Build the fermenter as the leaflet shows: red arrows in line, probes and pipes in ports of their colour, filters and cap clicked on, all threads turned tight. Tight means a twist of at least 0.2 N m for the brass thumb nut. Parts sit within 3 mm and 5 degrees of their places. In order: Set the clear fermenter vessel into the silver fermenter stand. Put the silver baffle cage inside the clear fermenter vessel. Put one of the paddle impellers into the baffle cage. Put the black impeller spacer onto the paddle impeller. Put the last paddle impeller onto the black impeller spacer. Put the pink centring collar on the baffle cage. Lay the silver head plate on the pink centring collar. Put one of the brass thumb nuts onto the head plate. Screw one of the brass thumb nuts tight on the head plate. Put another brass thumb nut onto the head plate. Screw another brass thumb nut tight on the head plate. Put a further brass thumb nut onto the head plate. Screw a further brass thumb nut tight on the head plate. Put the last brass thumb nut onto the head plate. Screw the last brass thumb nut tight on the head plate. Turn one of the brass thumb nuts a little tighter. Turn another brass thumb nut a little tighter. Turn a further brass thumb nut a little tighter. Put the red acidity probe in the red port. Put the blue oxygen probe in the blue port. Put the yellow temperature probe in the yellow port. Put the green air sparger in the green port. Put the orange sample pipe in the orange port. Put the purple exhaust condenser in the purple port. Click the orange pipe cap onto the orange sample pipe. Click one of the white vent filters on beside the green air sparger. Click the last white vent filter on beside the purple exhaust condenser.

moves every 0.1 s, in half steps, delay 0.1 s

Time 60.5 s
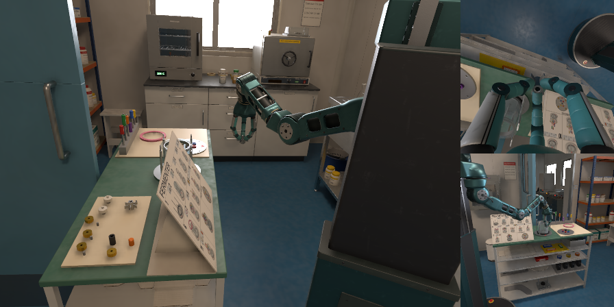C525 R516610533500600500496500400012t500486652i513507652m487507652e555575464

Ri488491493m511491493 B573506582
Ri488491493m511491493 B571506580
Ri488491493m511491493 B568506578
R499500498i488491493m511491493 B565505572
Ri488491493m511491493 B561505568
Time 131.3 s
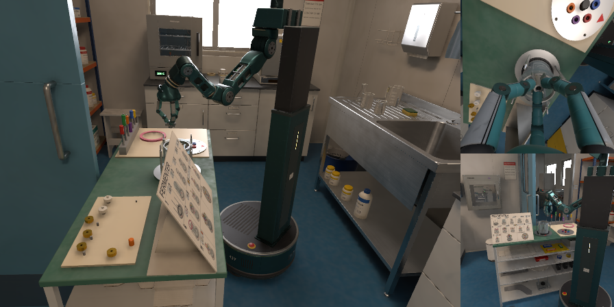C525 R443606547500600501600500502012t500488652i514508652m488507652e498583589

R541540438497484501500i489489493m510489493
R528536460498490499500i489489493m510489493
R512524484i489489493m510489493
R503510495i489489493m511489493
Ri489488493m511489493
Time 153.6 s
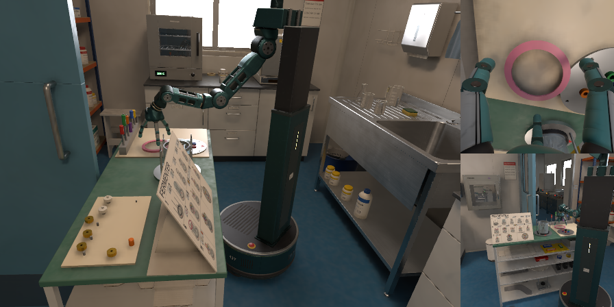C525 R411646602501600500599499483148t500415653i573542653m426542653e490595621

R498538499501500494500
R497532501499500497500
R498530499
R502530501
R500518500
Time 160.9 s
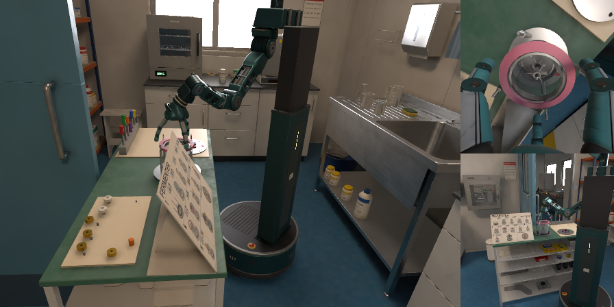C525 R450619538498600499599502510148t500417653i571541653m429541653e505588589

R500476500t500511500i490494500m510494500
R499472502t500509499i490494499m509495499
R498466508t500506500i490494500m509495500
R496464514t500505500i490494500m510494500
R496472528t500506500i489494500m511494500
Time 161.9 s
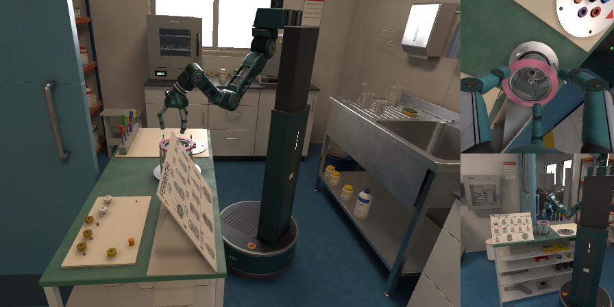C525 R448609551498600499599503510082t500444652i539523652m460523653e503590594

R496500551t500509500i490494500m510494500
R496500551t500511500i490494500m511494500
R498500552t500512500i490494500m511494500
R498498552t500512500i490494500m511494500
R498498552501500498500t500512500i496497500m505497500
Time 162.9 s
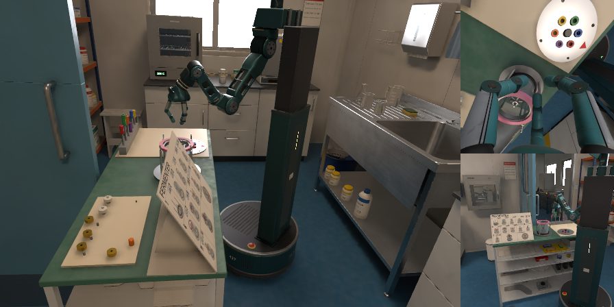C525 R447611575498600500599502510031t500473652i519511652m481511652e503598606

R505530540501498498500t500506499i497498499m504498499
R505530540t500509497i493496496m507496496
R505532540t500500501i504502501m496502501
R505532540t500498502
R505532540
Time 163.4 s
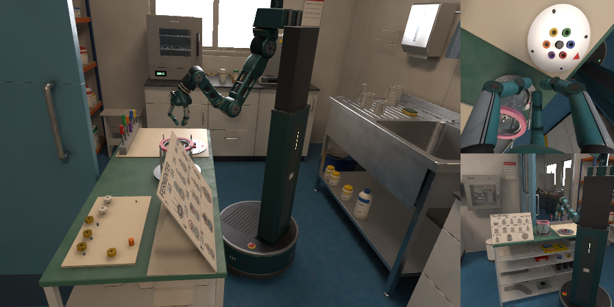C525 R448620587499600500599501511024t500477652i517510651m484509651e508605616

R506532538
R507534539i501501501
R507532539
R507532539
R508534537
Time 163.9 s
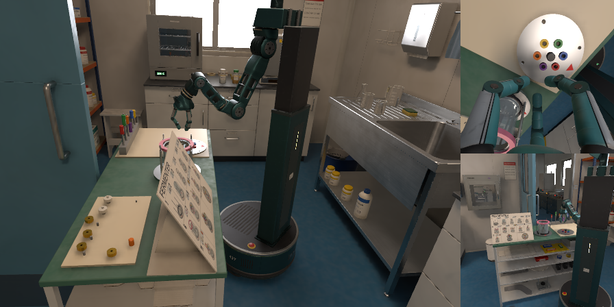C525 R449628597499600500599501511030t500476653i520512652m480511652e514610624

R509536536501500498500
R509536533
R509536528
R508536523
R506530517
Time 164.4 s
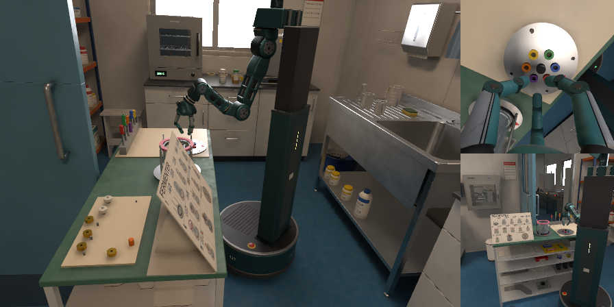C525 R452637604500600500599500511030t500476653i520512653m480511652e521613630

R503526511
R503522506
R501518503
hold
hold
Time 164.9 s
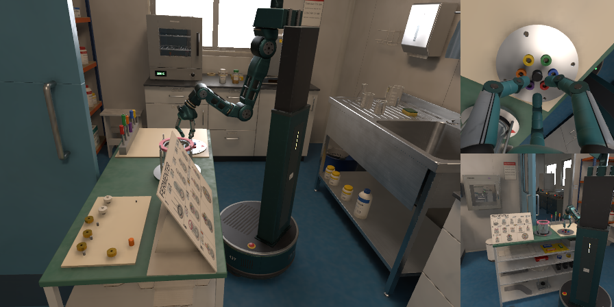C525 R452642606500600500599500511030t500476653i520512653m480511652e524614631

hold
R499516502
R499530502
R502536501
R502532501
R500532500
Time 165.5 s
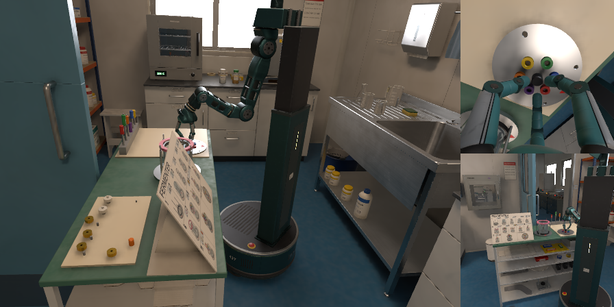C525 R452648606500600500599500511030t500476653i520512653m480511652e526615632

R500530500
R500520500
hold
hold
hold
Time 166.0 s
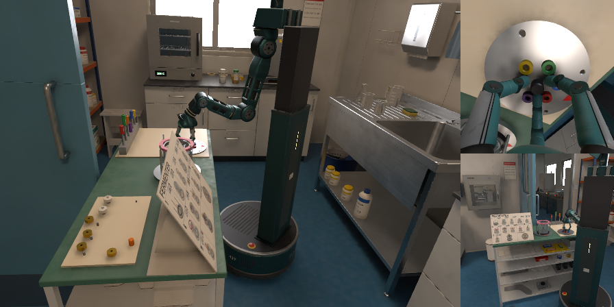C525 R452653606500600500599500511030t500476653i520512653m480511652e528615633

R500500500t500505500i496497500m504498500
hold
Rt500505500i495497500
Rt500505500i495497500m504498500
Rt500500499i499500500
Rt500502499i497499499m501499500
Rt500513494i484491491m514492492
Rt500523488i472484481m525485482
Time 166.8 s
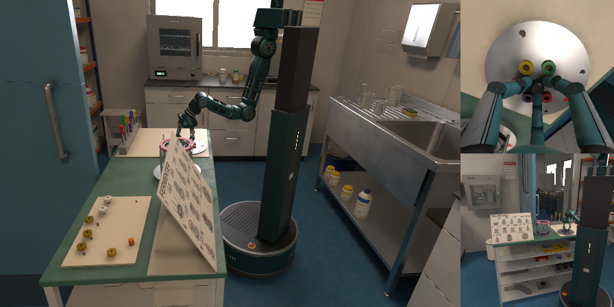C525 R452653606500600500599500511020t500481652i516509653m485509652e528615633

hold
Ri474485482m524486484
R500488500
R501468498
R495440488t500522488i473484481m525486483
R492418474t500525486i470482477m528484479
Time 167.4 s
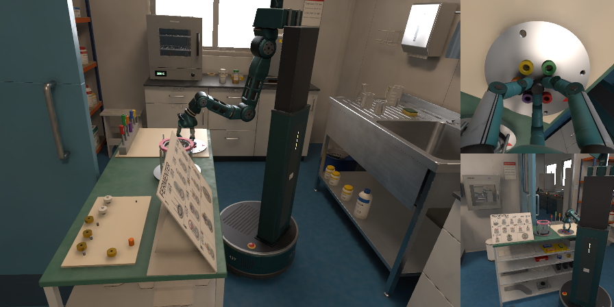C525 R452649606500600500599500511017t500483652i515509652m486508651e526615632

R486404460t500527484i467481474m531482476
R484402447t500528482i466480471m532482474
R485404438
R488406437t500528483i466480472
R489406438
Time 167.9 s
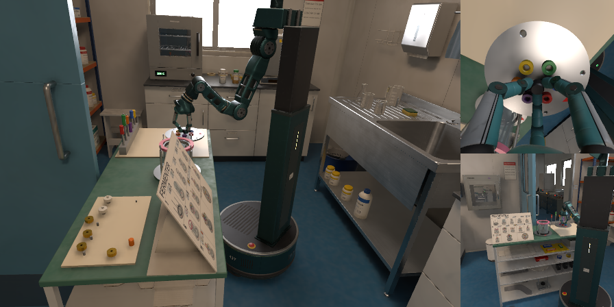C525 R449629596500600500599500511017t500483652i515509652m486508651e514610624

R490406437
R493416429
R493430417
R496450407
R499470398
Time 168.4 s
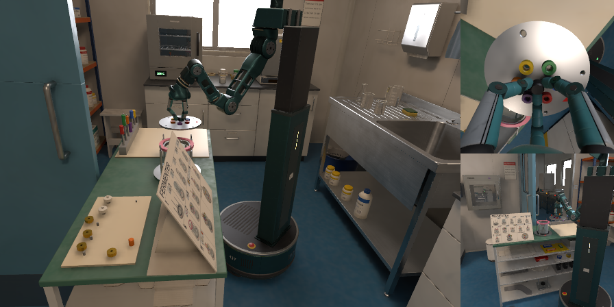C525 R447608578500600500599500511017t500483652i515509652m486508651e501598607

R502486393
R505494392
R508498394
R512504399
R513514417
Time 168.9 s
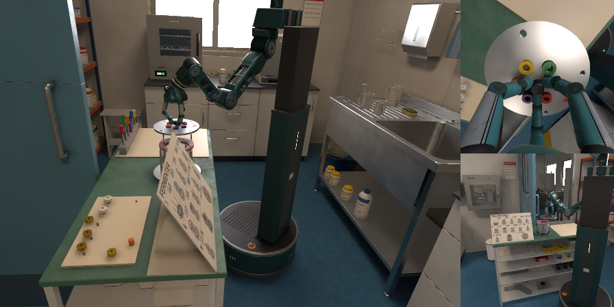C525 R448606548500600501599500511017t500483652i515509652m486508651e501585589

R510522443
R505520471
R503508490
hold
hold
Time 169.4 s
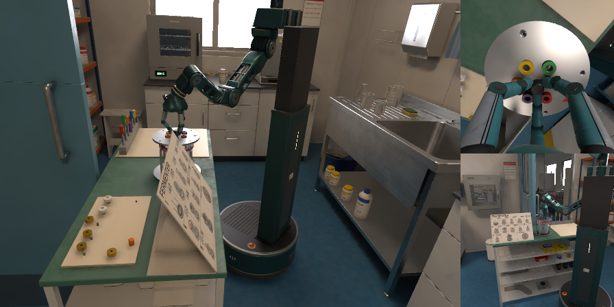C525 R449610537500600501599500511017t500483652i515509652m486508651e503583586

hold
hold
hold
R501494503
hold
R501494503i466479471
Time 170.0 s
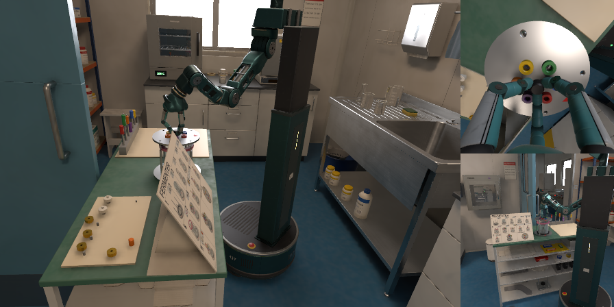C525 R449610538500600500599500511017t500483652i515509652m486508651e503583586

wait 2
R502504501500498500500
R502514501502498501500i466479471
R502518501502498501500i466479471
R502514501i466479471
Ri466479471
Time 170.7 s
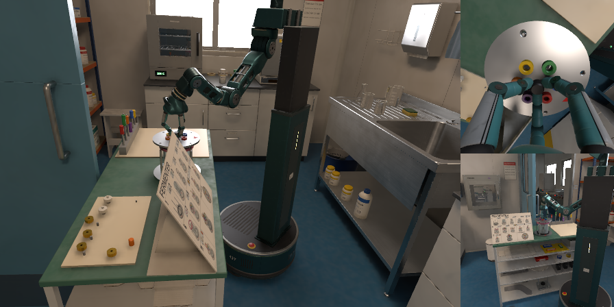C525 R449613538500600501599500512017t500483652i515509652m486508651e503584587

R502498501i466479471
Ri466479471
Ri466479471
R500496500i466479471
R500508500i466479471
R502518501i466479471
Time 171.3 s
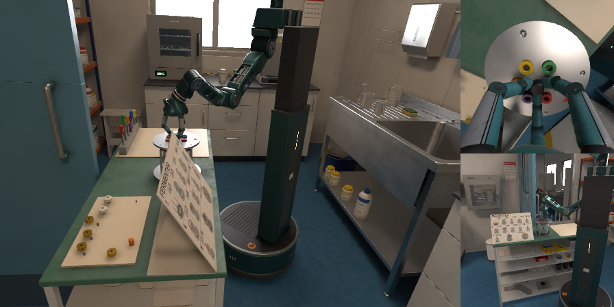C525 R449615538499600501599500512017t500483652i515509652m486508651e504585587

R502514504i466479471
R502502501i466479471
Ri466479471
Ri466479471
R502500501t500521488i473483480m525486482
Rt500508497i490494495m509495495
Rt500499500i501500500m499500500
Rt500499500
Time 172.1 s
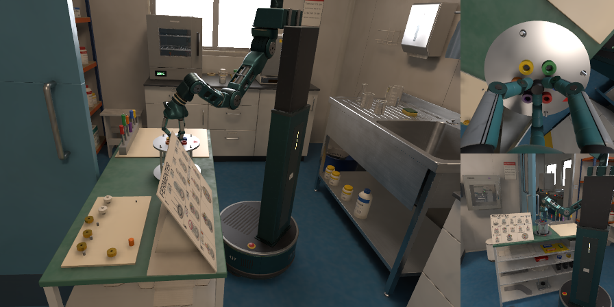C525 R449617538499600501599501512020t500481653i516509653m485509652e504586588

Rt500499500i501501500m499501500
Rt500499499i501501499m499501499
Rt500496500i504502500m496502500
Rt500495500i504503500m495503501
Rm496502501
Rt500499500
hold
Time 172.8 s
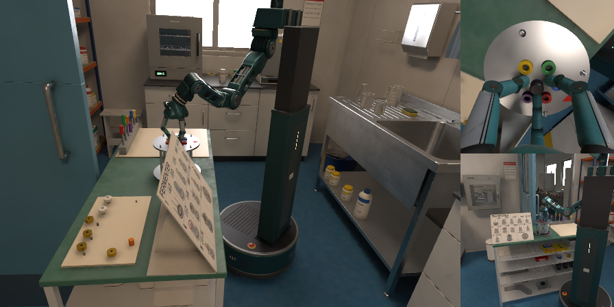C525 R450618538499600501599500512032t500476652i521512653m479512652e504586588

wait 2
R500476500
R500450500
R497418501499506502500
R496402502500512500500
R497390501498518499500
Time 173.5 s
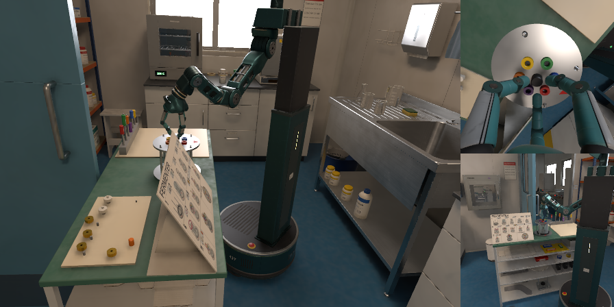C525 R449609538499600501599501511032t500476652i521512653m479512652e503583586

R497392501499520497500
R497412501501518498500
R496438502501514498500
R499468502500508500500
hold
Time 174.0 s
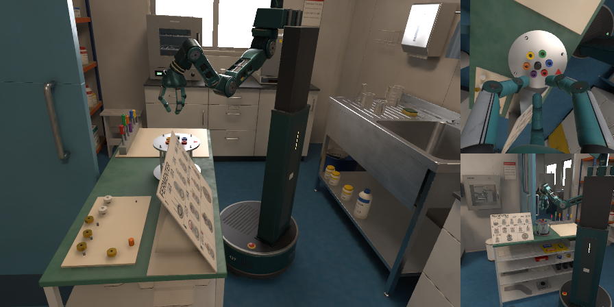C525 R448584538500600500600500495032t500476652i521512653m479512652e497568578

hold
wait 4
R498500499
hold
R500500500
hold
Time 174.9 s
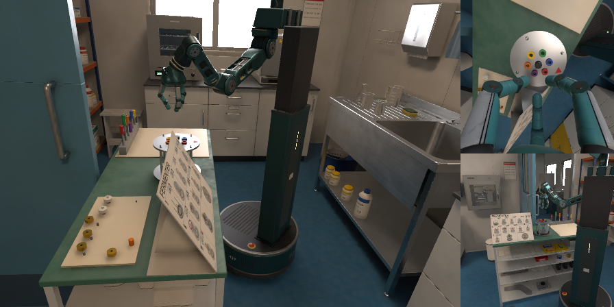C525 R448584538500600500600500495032t500476652i521512653m479512652e497567578

B499500499
B494500491
B483500477
B471501460
R505498498 B459502445
B452503433
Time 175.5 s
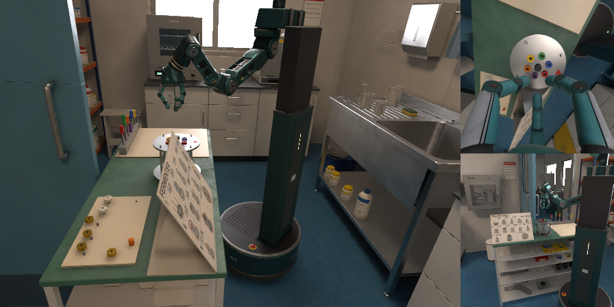C525 R447584542500600500599500487032t500476652i521512653m479512652e501568578

R503500499 B446503428
B446504426
B447503429
B453503435
B461502448
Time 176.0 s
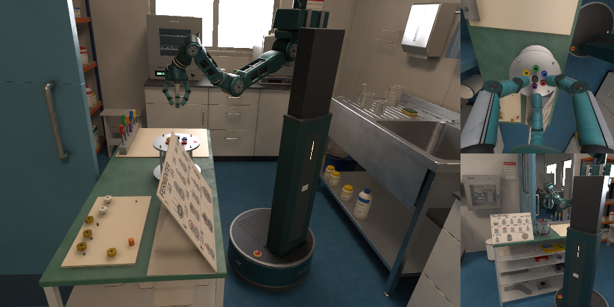C525 R449584554500600500593500463032t500476652i521512653m479512652e509568576

B471501461
R498500502 B484501480
hold
R498500502
hold
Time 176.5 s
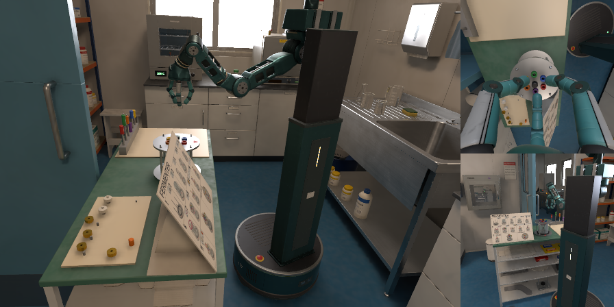C525 R451584558500600500589501454032t500476652i521512653m479512652e512568575

hold
hold
B500500500
B498500499
B495500497
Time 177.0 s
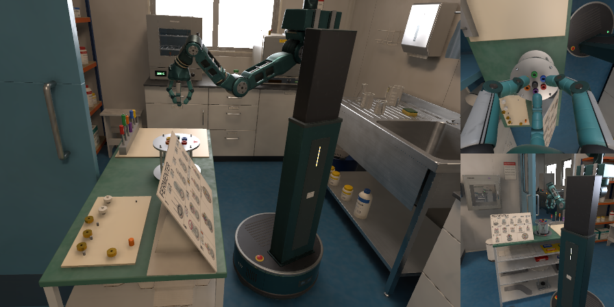C525 R451584558500600500589500454032t500476652i521512653m479512652e512568575

B491500494
B487500491
B482500489
B478500487
B475500484
